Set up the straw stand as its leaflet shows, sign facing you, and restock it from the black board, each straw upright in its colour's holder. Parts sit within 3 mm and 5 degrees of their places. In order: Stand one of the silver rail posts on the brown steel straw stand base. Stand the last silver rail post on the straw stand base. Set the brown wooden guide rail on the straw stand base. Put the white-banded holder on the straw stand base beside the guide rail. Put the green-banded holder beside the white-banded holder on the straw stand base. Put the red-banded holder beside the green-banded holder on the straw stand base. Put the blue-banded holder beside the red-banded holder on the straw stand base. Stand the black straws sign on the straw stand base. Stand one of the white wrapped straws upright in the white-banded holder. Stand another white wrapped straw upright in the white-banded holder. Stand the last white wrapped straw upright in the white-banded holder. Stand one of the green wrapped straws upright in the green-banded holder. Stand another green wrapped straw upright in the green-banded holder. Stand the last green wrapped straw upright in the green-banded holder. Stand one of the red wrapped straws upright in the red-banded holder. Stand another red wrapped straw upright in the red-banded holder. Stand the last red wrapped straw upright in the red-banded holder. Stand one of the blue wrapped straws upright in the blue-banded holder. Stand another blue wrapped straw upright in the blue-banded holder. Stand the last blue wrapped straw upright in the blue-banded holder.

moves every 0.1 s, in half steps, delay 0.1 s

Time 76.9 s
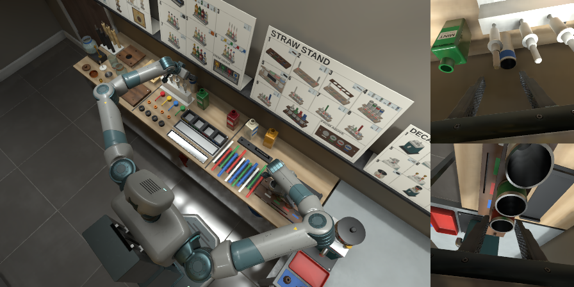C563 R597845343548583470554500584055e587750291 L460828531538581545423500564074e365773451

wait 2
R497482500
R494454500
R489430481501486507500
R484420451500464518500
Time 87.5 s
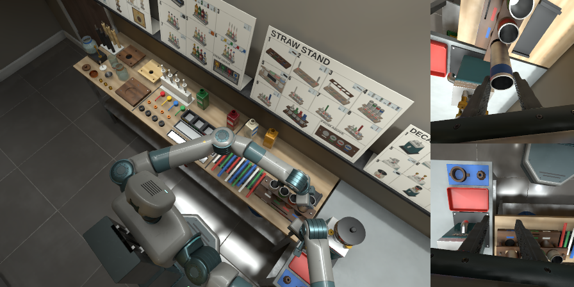C563 R583813290500600500431500573055e575757207 L608821335546588492517500599047e505765385

L494542500
L494552500500506500500
L496560498500506500500
L497562500500506500500
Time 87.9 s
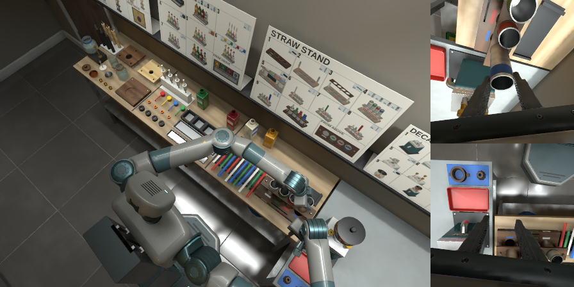C563 R583813290500600500431500573055e575757207 L608828335547588492519499598047e504769387

L496562498500506500500
L496552501500508500500
L497542500500510500500
L497534500500510500500
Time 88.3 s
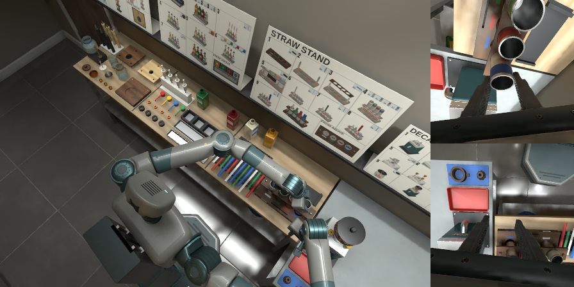C563 R583813290500600500431500573055e575757207 L608838335546588490522499597047e504775387

L496532498500510500500
L496532498500510500500
L496528498500508500500
L496520501500506500500
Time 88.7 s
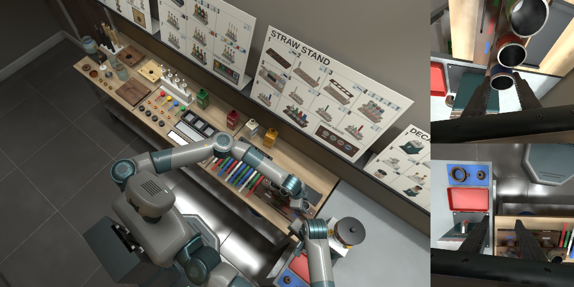C563 R583813290500600500431500573055e575757207 L608843335545588487528500596047e504779387

hold
hold
hold
hold
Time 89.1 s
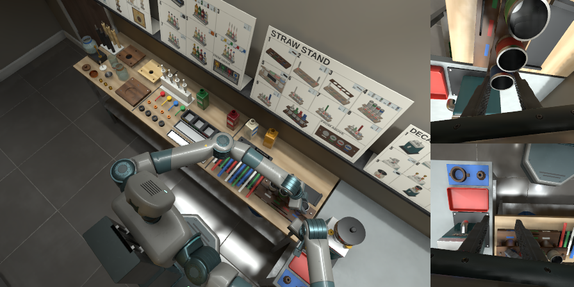C563 R583813290500600500431500573055e575757207 L608845334545588486530500595047e504781388

L497498500500500500500
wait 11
L497498500500500500510
L497498500500500500508
hold
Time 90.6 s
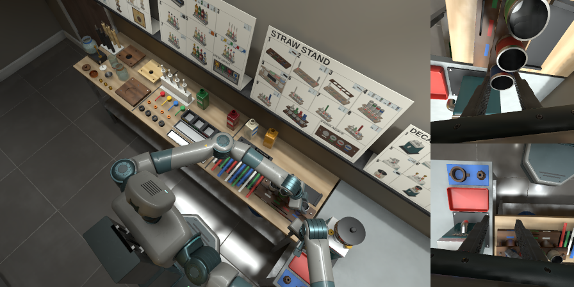C563 R583813290500600500431500573055e575757207 L608845334545588486530500595047e504780388

hold
hold
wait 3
L496494501
L494472502
